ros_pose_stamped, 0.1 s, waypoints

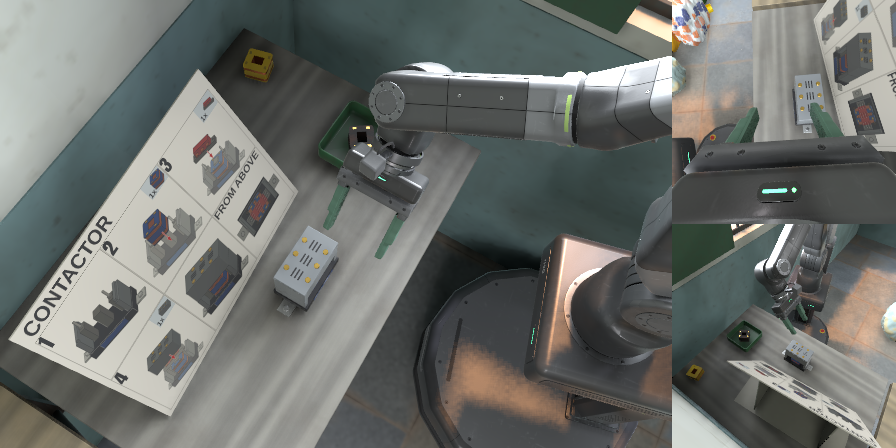R 505 47 164, 17 63 -76, 97 -26 0, 74. Camera 480 356 982, 7 -36 -93, -96 -27 4
pose: {position: {x: 0.5050, y: 0.0470, z: 0.1639}, orientation: {x: -0.744, y: -0.572, z: -0.275, w: 0.209}}
gripper: {position: 0.0744}

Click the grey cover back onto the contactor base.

finished: true
